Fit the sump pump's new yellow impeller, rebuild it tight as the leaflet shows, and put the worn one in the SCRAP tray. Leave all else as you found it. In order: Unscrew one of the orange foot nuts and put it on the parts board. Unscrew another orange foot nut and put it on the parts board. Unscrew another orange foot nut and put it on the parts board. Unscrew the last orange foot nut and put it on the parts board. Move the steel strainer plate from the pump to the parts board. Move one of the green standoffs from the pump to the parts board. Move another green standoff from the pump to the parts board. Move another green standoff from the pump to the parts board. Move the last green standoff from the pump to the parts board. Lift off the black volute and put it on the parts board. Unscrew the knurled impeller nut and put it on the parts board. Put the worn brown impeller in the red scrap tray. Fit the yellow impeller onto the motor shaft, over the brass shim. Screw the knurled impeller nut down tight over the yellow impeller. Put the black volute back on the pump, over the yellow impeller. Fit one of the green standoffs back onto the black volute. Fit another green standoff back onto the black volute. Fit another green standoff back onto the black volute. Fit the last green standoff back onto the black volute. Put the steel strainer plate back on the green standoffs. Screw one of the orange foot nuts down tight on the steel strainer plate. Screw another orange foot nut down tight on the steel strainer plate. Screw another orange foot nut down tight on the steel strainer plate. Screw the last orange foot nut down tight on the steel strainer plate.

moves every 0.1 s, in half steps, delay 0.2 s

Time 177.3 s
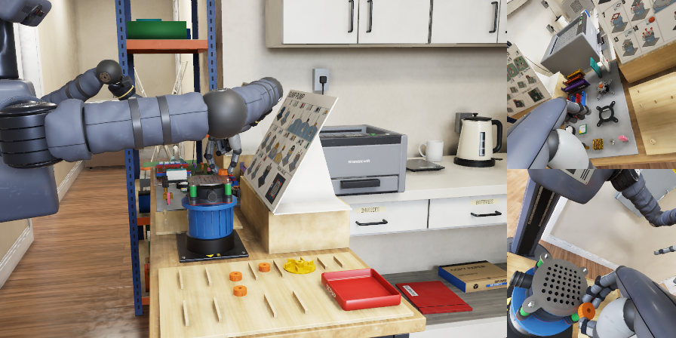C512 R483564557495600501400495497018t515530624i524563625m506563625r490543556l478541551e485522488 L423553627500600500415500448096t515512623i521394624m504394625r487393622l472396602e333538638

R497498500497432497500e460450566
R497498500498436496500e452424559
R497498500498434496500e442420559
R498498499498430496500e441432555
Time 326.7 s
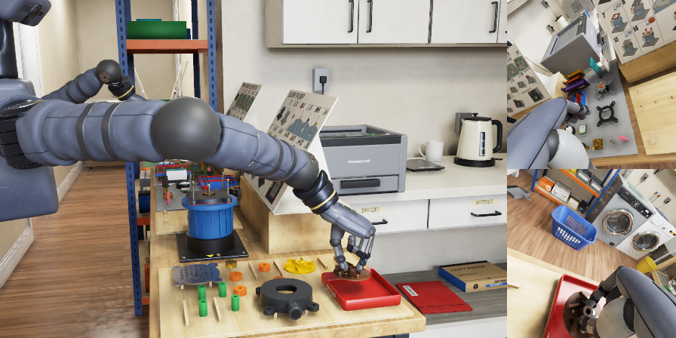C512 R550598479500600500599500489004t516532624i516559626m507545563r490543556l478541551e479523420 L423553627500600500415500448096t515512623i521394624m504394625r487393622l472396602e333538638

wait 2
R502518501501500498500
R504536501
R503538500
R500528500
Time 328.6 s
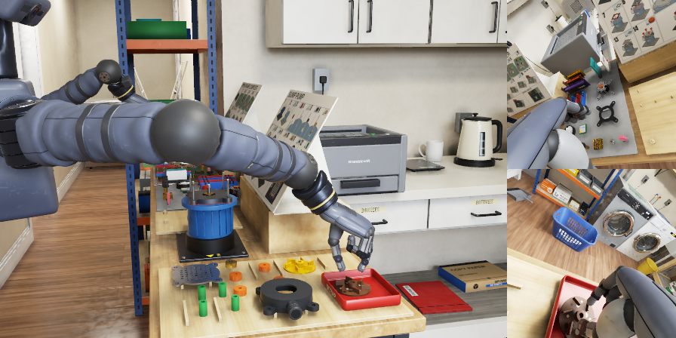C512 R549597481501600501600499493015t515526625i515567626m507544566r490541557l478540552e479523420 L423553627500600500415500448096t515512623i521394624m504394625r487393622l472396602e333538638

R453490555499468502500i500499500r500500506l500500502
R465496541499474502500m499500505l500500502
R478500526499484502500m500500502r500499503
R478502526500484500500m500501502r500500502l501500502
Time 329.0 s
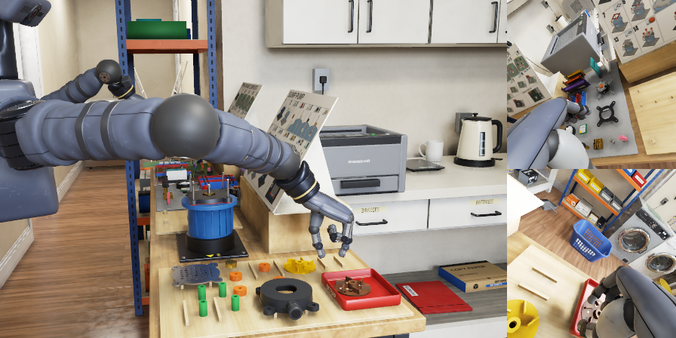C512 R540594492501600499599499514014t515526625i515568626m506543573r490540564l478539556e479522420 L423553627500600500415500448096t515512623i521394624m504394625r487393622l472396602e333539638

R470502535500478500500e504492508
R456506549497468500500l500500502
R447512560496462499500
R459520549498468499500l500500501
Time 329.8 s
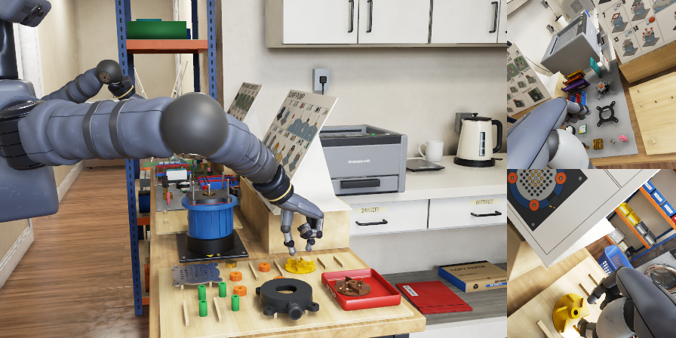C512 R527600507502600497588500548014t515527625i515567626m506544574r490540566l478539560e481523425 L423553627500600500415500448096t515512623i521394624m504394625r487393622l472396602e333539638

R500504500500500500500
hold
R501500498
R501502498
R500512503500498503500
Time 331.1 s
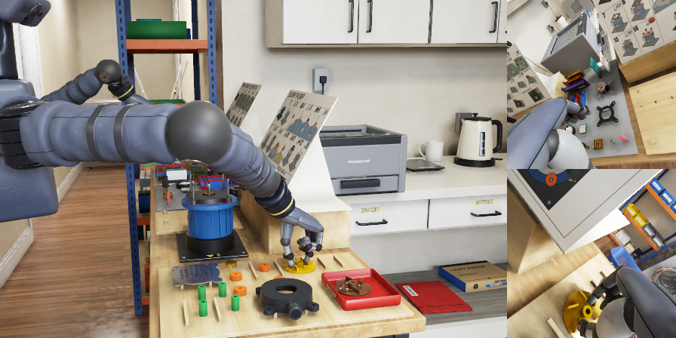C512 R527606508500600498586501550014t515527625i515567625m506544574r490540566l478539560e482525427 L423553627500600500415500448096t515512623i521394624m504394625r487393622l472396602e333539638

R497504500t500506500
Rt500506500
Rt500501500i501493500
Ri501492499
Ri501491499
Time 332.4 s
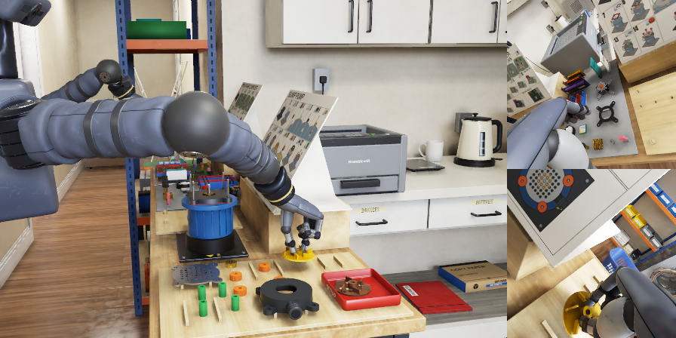C512 R526597508500600498586501550004t515532624i517558626m506544570r490540562l479540556e481521425 L423553627500600500415500448096t515512623i521394624m504394625r487393622l472396602e333538638

R467410498
R444394497m500500497r500501497l500500498e478464471
R423398501500500500500
R407410505500500500500m500500497r500501498l500501498
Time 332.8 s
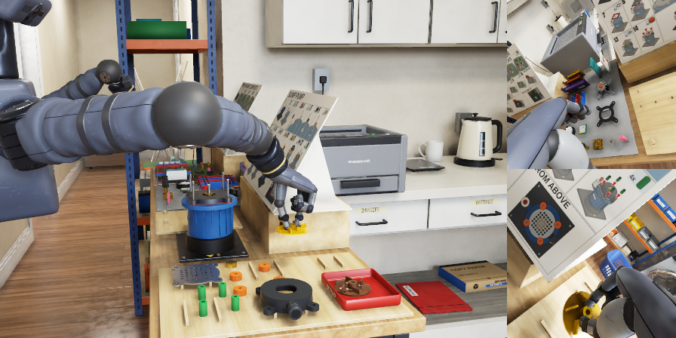C512 R520579508500600498586501550004t515532624i517558626m506544567r490540559l479540553e478515420 L423553627500600500415500448096t515512623i521394624m504394625r487393622l472396602e333538638

R395426516
R389440529m500501498r499501499l500501499
R391454549e514446551
R396466570e521434583
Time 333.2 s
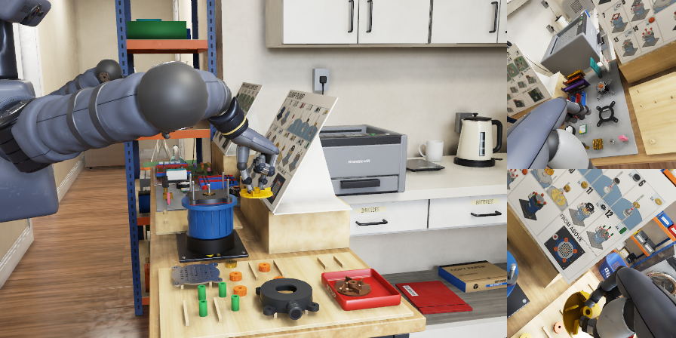C512 R498562512501600498586500550004t515532624i517558626m506545564r490541557l478541551e476509419 L423553627500600500415500448096t515512623i521394624m504394625r487393622l472396602e333539638

R411478592500500500500t503516495m500500499r500501499l500501500e525434616
R431490606e522444634
R455502609e515462634
R474512599e509482613
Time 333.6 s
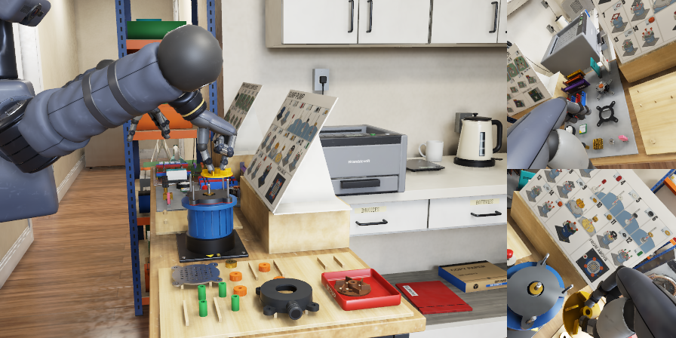C512 R479556531501600498586500550005t515532624i517558626m506545563r490542556l478542551e481495442 L423553627500600500415500448096t515512623i521394624m504394625r487393622l472396602e333538638

R488518561
R496524523
R502532504
R501538498
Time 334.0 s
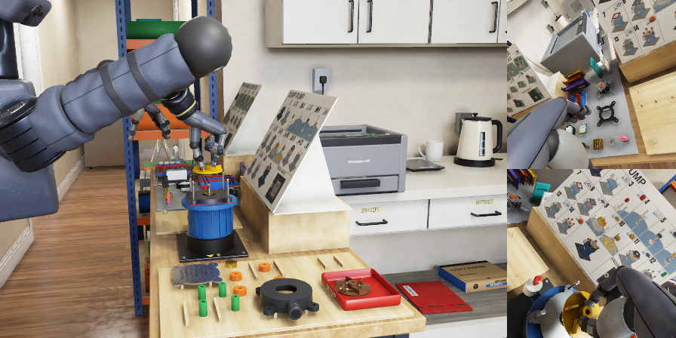C512 R475560546501600498586500550005t516532624i517558626m506545563r490543556l478542551e482494460 L423553627500600500415500448096t515512623i521394624m504394625r487393622l472396602e333538638

R500526500
hold
hold
hold
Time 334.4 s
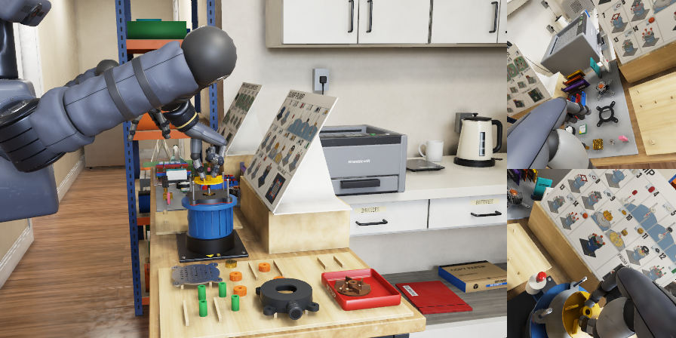C512 R475565546501600498586500550005t516532624i517558626m506545563r490543556l478542551e484497461 L423553627500600500415500448096t515512623i521394624m504394625r487393622l472396602e333538638

hold
hold
R503500500
R503502500499500502500
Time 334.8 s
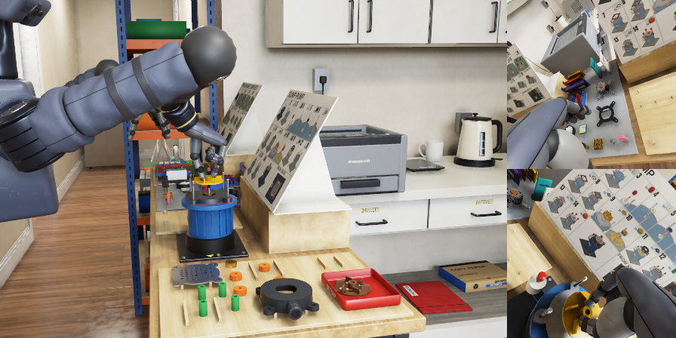C512 R475565546501600498586500550005t516532624i517558626m506545563r490543556l478542551e484497461 L423553627500600500415500448096t515512623i521394624m504394625r487393622l472396602e333538638

R501506498
R500508500
R500508500
R500506500
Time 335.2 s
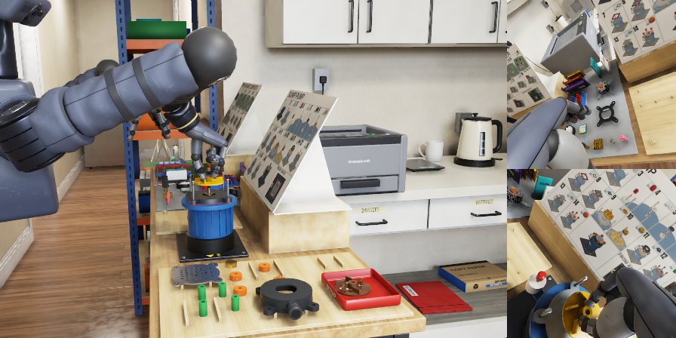C512 R476566546500600498586501550005t516532624i517558626m506545563r490543556l478542551e484497461 L423553627500600500415500448096t515512623i521394624m504394625r487393622l472396602e333538638

R498506499
R498506499
R500504500
hold
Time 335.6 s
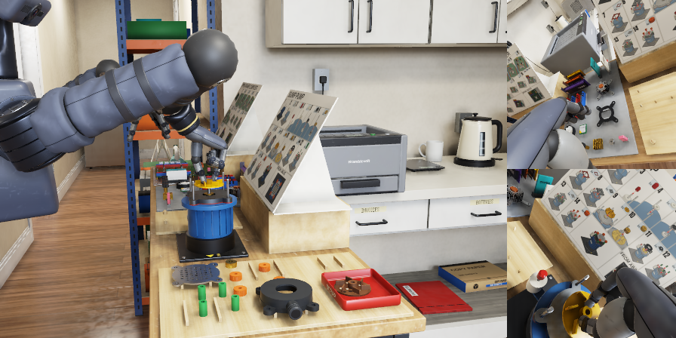C512 R475568545500600498586501550005t516532624i517558626m506545563r490543556l478542551e484498461 L423553627500600500415500448096t515512623i521394624m504394625r487393622l472396602e333538638

R500500500
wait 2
R500506500
R500512500
R500510500
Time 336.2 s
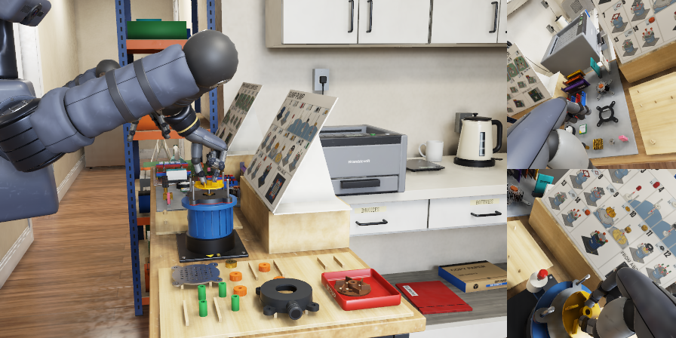C512 R476569546500600498586501550005t516532624i517558626m506545563r490543556l478542551e484499462 L423553627500600500415500448096t515512623i521394624m504394625r487393622l472396602e333538638

hold
hold
hold
R498512499
R498520499e502504504
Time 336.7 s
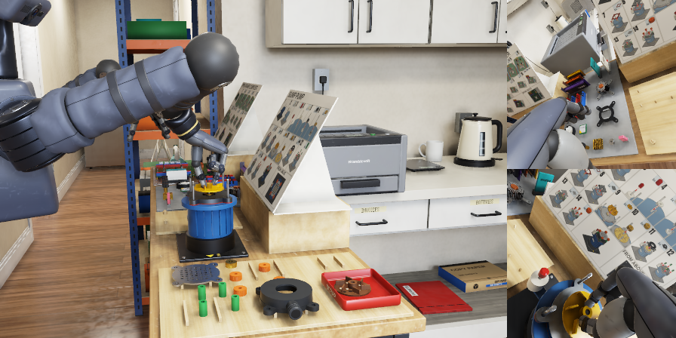C512 R476570546500600498586501550005t516532624i517558626m506545563r490543556l478542551e485499462 L423553627500600500415500448096t515512623i521394624m504394625r487393622l472396602e333538638

R500516500
hold
Rt503516495i501485495
hold
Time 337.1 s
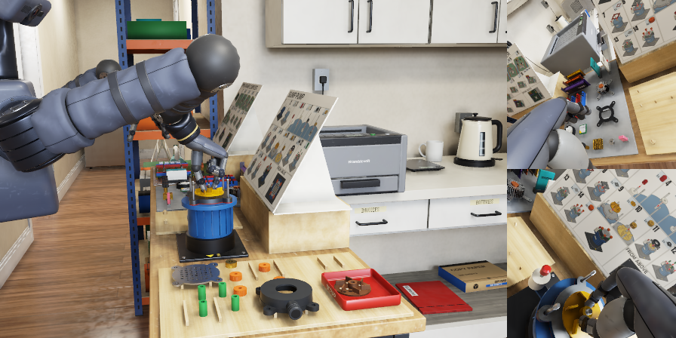C512 R475573546500600498586501550005t516532624i517558626m506545563r490543556l478542551e485500463 L423553627500600500415500448096t515512623i521394624m504394625r487393622l472396602e333538638

hold
hold
hold
Rt501510497i502491497
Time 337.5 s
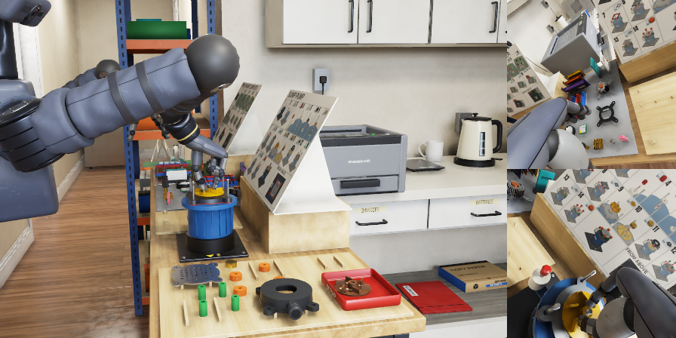C512 R475573546500600498586501550005t517532624i516558626m506545562r490543556l478542551e485500463 L423553627500600500415500448096t515512623i521394624m504394625r487393622l472396602e333539638

R500498500500498500500t500502500i500498500
R500472500t500499500i500501500
R501444498t500497500i500502500
R500440497500502500500t500496499i499503499
R498454499t500494499i499508499m500500502r500499501l500499501
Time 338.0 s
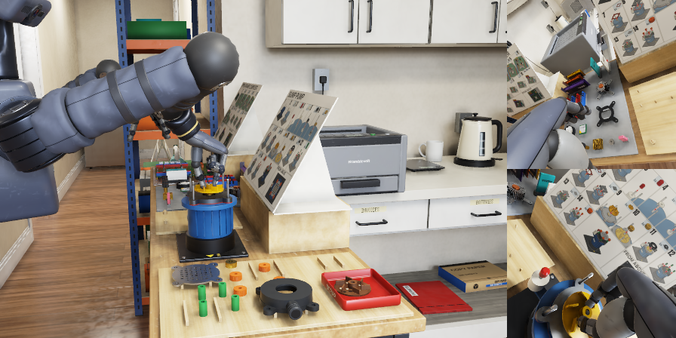C512 R476567546500600498586501551008t517530625i516560626m506545563r490543556l478542551e484498461 L423553627500600500415500448096t515512623i521394624m504394625r487393622l472396602e333539638

R500466500t499495500i499509499r500497503l500500503e492482494
R502476501t499498501i500506500m500499507r500498506l500499504e494482492
R502486501i500502500m500497506l501498506
Rt499501500m500499506r500500503
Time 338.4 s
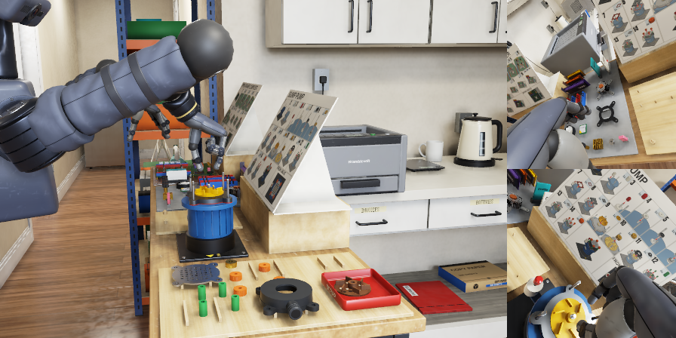C512 R476558546500600498586501550017t516524624i515569625m506544566r490540559l478541554e482493459 L423553627500600500415500448096t515512623i521394624m504394625r487393622l472396602e333538638

Ri500499500m500500505r500500502l500500502
Rm500501504r500500502l500500502
Rm500500501
Rt500496501i500505501m500500504
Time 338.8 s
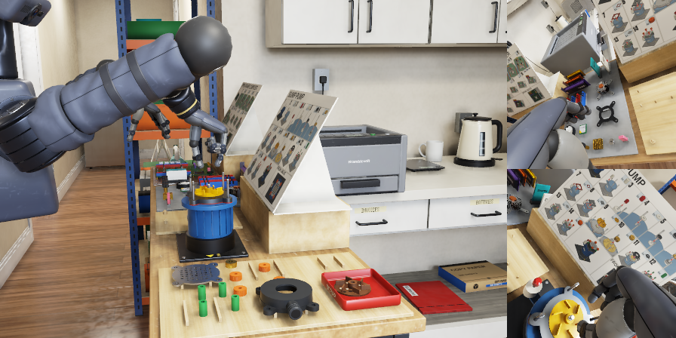C512 R476558546500600498586501550016t515525624i515569625m506543573r490540564l478540559e482493459 L423553627500600500415500448096t515512623i521394624m504394625r487393622l472396602e333538638

Rt500485502i500518502m499503521r500500501
Rt500473501i503527501m498523543
Rt500469498i507528498m498552545r500500501
Rt500478496i506519496m501557526r500500501l501499500
Ri505509497m502536506
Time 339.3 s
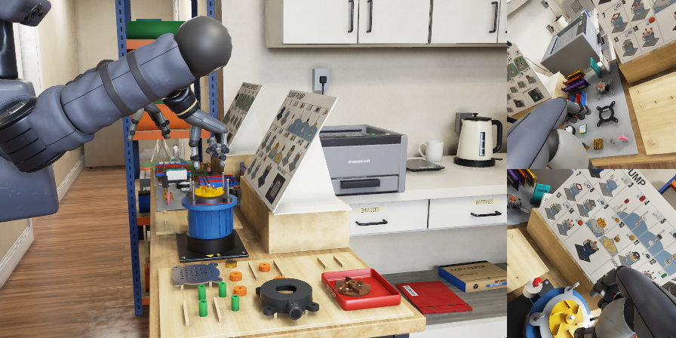C512 R476558546500600498586501550055t515504627i517593627m504555610r490540565l478540559e482493459 L423553627500600500415500448096t515512623i521394624m504394625r487393622l472396602e333538638

Ri503504499m502517500
Rm501506500
Rm500503500
hold
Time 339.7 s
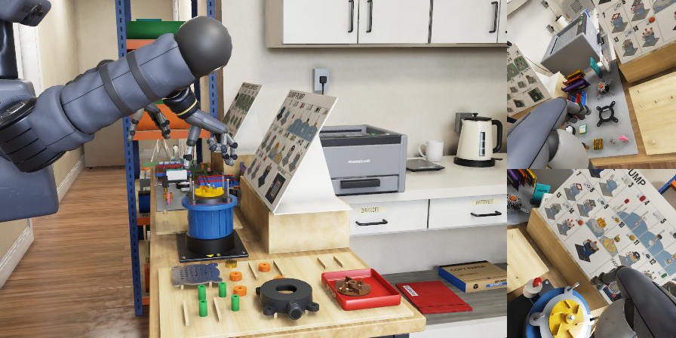C512 R476558546500600498586501550096t515488623i523604625m506605625r490540566l479539559e482493459 L423553627500600500415500448096t515512623i521394624m504394625r487393622l472396602e333538638

hold
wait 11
R502492491500490500500t500511502i500494501m500494500
R507484480500480500500t500518502i500488501m500488500
R518482455503470500500i500489500m500488500
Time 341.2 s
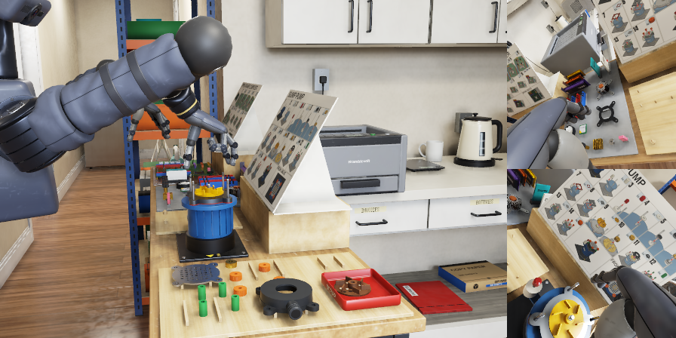C512 R476557545500600498585501553096t515490623i524603625m506605625r490540566l479539559e482493457 L423553627500600500415500448096t515512623i521394624m504394625r487393622l472396602e333538638

R527484431503464500500t500511500i500493499m500488500
R526490433501468498500t500511499i500492499m500488500
R520496449500474500500t500511500i500489500m500488500
R513500466500482500500t500506500i500489500m500488500
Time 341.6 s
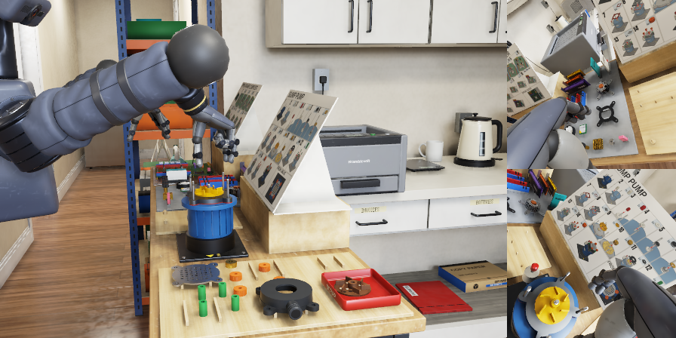C512 R480554533501600499570499571065t515509624i524589626m506588625r490540566l479539559e481500436 L423553627500600500415500448096t515512623i521394624m504394625r487393622l472396602e333538638

R510504472500486500500t500503500i500495500m500495500e488518453
R518516457500476500500t500502500i500495500m500496500e481532436
R525532440502464501500t500502500i500498500e472554416
R524566434502452501500t501512498i500493499m500493498r500501498l500501498e467568415
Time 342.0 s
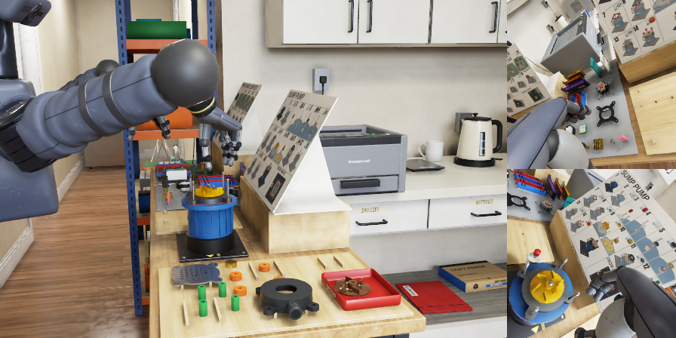C512 R484557523501600500555499584046t515516624i524578626m506577625r490540566l479539559e477506424 L423553627500600500415500448096t515512623i521394624m504394625r487393622l472396602e333538638

R522596443503444500500t500504500i500497500m500497500r500501500l500501500
R515614463503442500500t500498500i501500500m500501500r500500501l500500501
R510620482503442500500i500502500
R505620491503446500500
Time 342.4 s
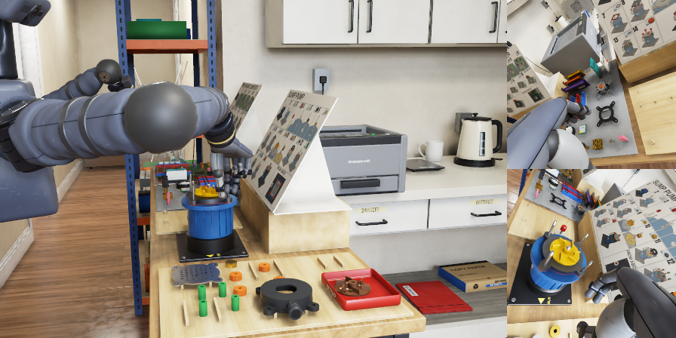C512 R488575513500600502522498598038t515521624i524575625m506574625r490541565l479539559e471520410 L423553627500600500415500448096t515512623i521394624m504394625r487393622l472396602e333538638

R501612496503452500500t500498500e521524525
R501590498501464498500
R500562500501478498500
R499532502501490498500
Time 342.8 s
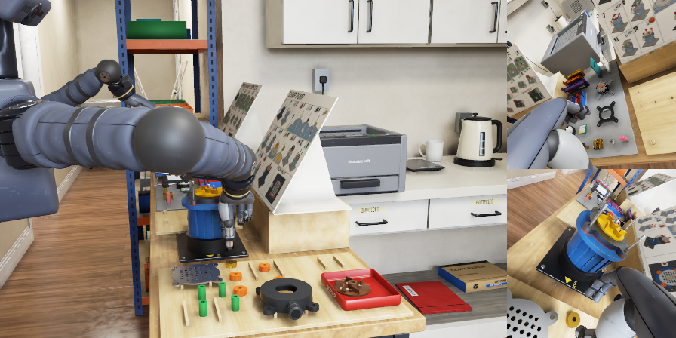C512 R488599512499600503487496599043t515517624i524576625m506576625r490540566l479539560e475526414 L423553627500600500415500448096t515512623i521394624m504394625r487393622l472396602e333538638

R500508500
hold
hold
hold
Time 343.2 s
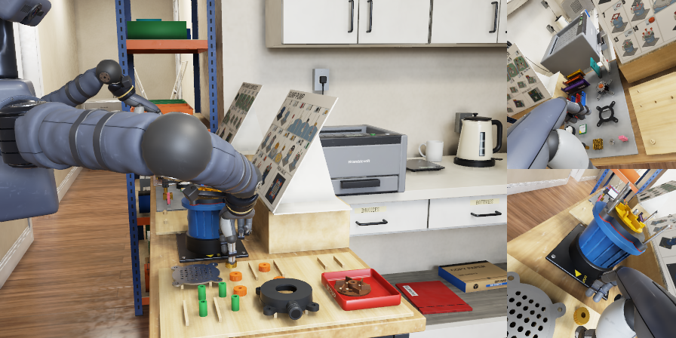C512 R488603512499600504482496598044t515517624i524576625m506576625r490540566l479539560e476528415 L423553627500600500415500448096t515512623i521394624m504394625r487393622l472396602e333538638

hold
R502512501t500505500i500496500m500496500
R504524501500498500500
R503522500t500505500i500496500m500496500
R502514501t500504500i500496500m500496500
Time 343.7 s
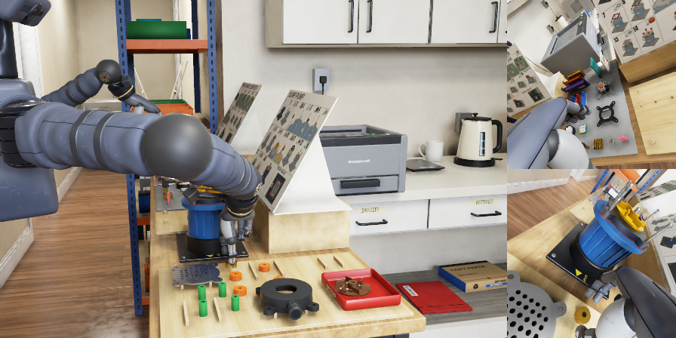C512 R489606512499600504482496598036t515521624i524572625m506572625r490540566l479539560e477529416 L423553627500600500415500448096t515512623i521394624m504394625r487393622l472396602e333538638

R500508500t500503500i500496500m500496500
Rt500503500i500496500m500496500
Rt500504500i500496500m500496500
Rt500504500i500496500m500496500
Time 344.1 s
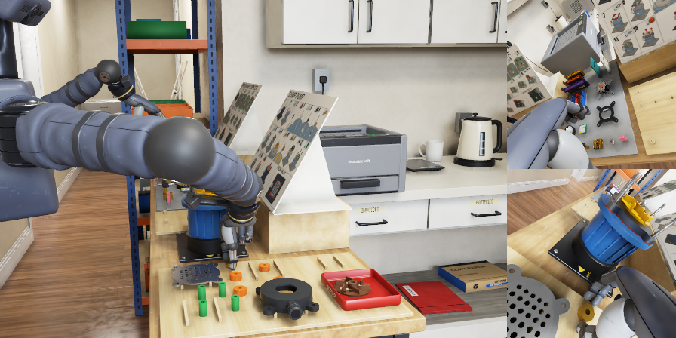C512 R489607512499600504482496598029t515524624i524568625m506567625r490540566l479539560e477529417 L423553627500600500415500448096t515512623i521394624m504394625r487393622l472396602e333538638

Rt500505500i500496500m500496500
Rt500505500i500496500m500496500
Rt500506500i500496500m500496500
Rt500503499i500496500m500496500
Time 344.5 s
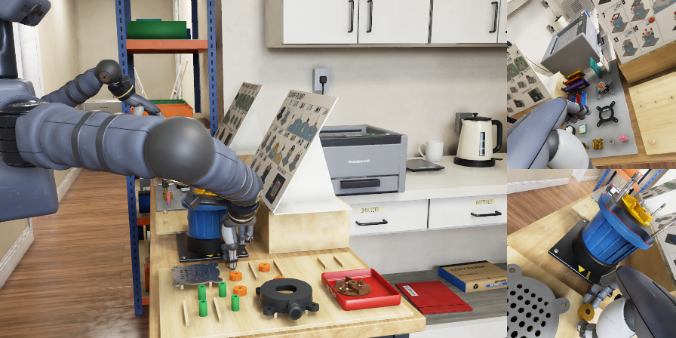C512 R489607512499600504482496598022t515526625i524563625m506563625r490540566l479539560e477529416 L423553627500600500415500448096t515512623i521394624m504394625r487393622l472396602e333538638

Rt500504499i500499500m500499500
Rt500509498i499498499m500498499r500500499l500500498
Rt501514497i499496499m500497498r500500497l501500497
Rt501515496i499495498m500496497
Ri499494498m500494498r500500497l501501497
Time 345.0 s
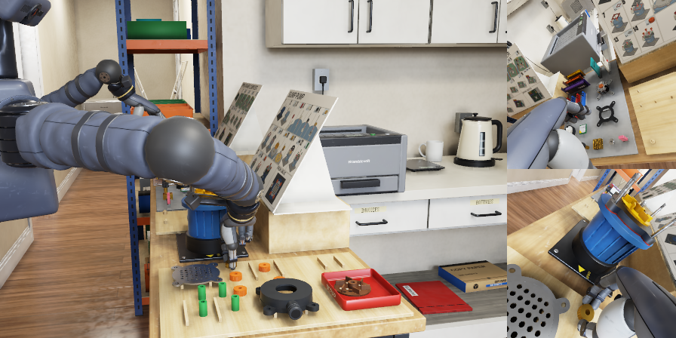C512 R489607512499600504482496598019t515528625i523562625m506562625r490540565l479539558e477529416 L423553627500600500415500448096t515512623i521394624m504394625r487393622l472396602e333538638

Rr500500497
Rr500500497l500500498
Rt501513497r500500497l500500498
R499498502
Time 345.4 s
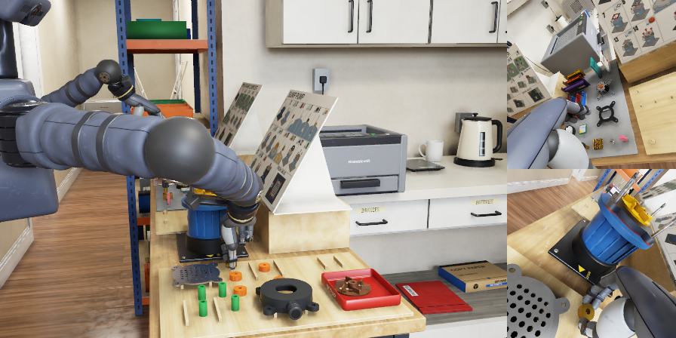C512 R489607512499600504482496598018t515529624i523562625m506562625r490540561l479540555e477529416 L423553627500600500415500448096t515512623i521394624m504394625r487393622l472396602e333538638

R499476502r500501497l500501498
R500452500
R501452498500496500500
R500464500500490500500r500501499l500501498
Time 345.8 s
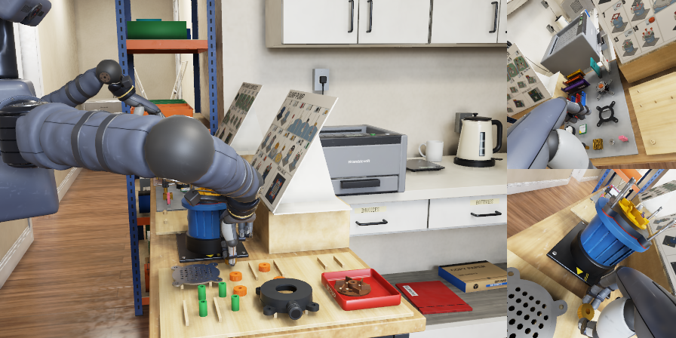C512 R489602512499600504481496598018t515529624i523562625m506562625r490541558l479541553e476528415 L423553627500600500415500448096t515512623i521394624m504394625r487393622l472396602e333538638

R500458500500474500500e504486508
R500442503500456500500 Le497496500
R499418507499430502500r499501499
R495400512499408502500
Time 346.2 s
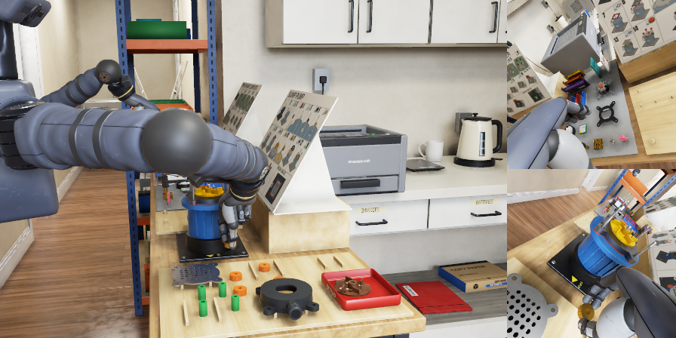C512 R489592512499600504463496593018t515529624i523562625m506562625r490542557l478542551e477525416 L423553627500600500415500448096t515512623i521394624m504394625r487393622l472396602e333538638

R493396518500396500500
R489400525500392500500e541462613
R483408538499392502500e535458632
R480420548499394502500e524462641
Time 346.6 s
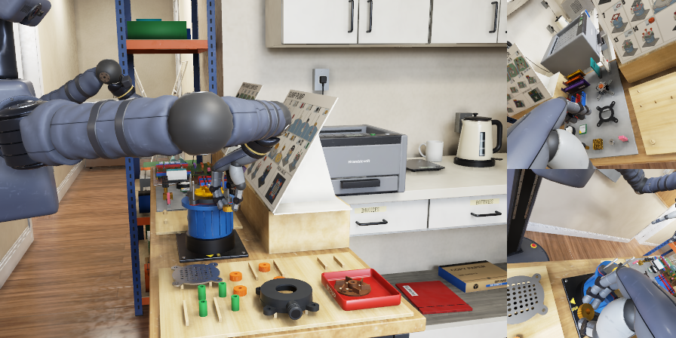C512 R487570515497600503410496543018t515529624i523562625m506562625r490542556l478542551e485519434 L423553627500600500415500448096t515512623i521394624m504394625r487393622l472396602e332538638

R476444553497406500500e512472634
R476468553498424499500e502482615
R482486540500448500500e498492582
R488496527500468500500e496494551
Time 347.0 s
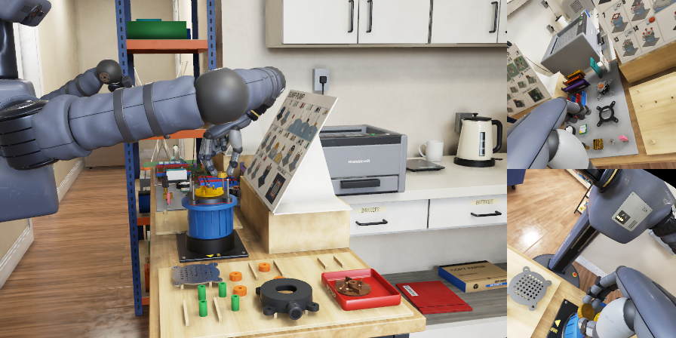C512 R483557526496600500403496474018t515529624i523562625m506562625r490542556l478542551e489513462 L423553627500600500415500448096t515512623i521394624m504394625r487393622l472396602e332538638

R488500527498468499500
R483502538498456499500e487492571
R474506559500436500500e470460598
R468510572500424500500e448434614
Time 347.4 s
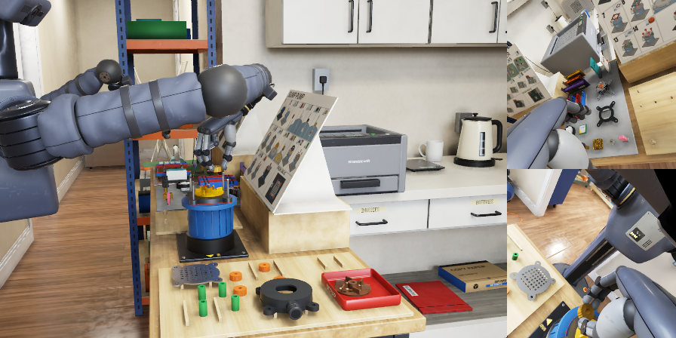C512 R479557535496600498419496442018t515529624i523562625m506562625r490542556l478542551e487511475 L423553627500600500415500448096t515512623i521394624m504394625r487393622l472396602e333538638

R472514558498434499500e450448594
R484518534500450500500e466478558
R495520512503464500500e484494528
R502520501503472500500t501512497m500493497r500501500e492498512
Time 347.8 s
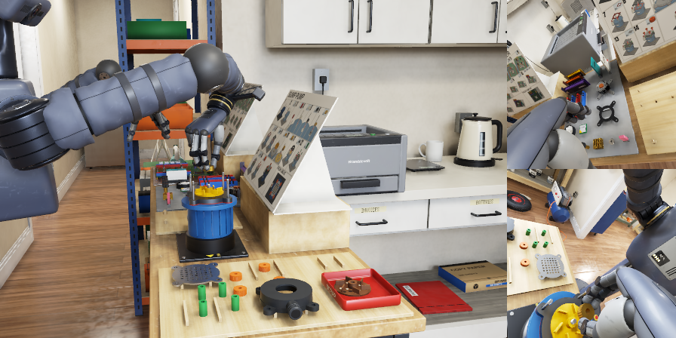C512 R474560546497600496450495414018t515529624i523562625m506562625r490542556l478542551e478502495 L423553627500600500415500448096t515512623i521394624m504394625r487393622l472396602e332538638

R500522500500466500500
R497524500500462500500
R497518500500474500500
R500506500
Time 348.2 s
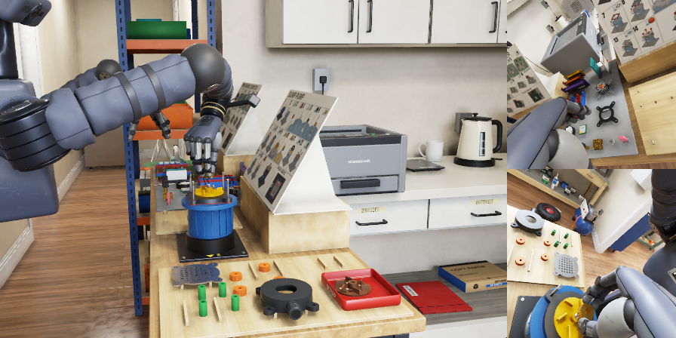C512 R475565546498600496474496404018t515529625i523562625m507562625r490543556l478542551e477503498 L423553627500600500415500448096t515512623i521394624m504394625r487393622l472396602e332538638

hold
hold
R500502497501500498500
R501506496
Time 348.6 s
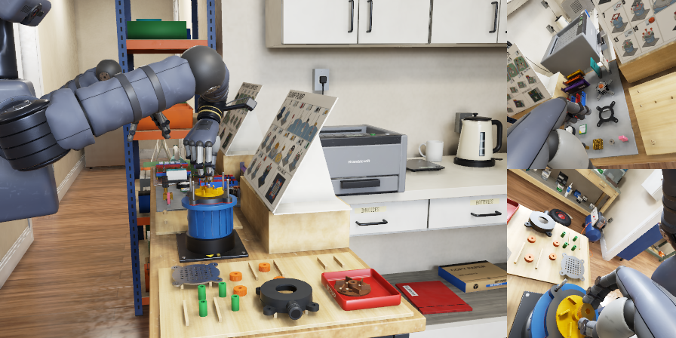C512 R475566546498600496478495403018t515529625i523562625m507562625r490543556l478542551e477503498 L423553627500600500415500448096t515512623i521394624m504394625r487393622l472396602e332538638

R501508496501502498500
R501508498
R500508500
R500508500
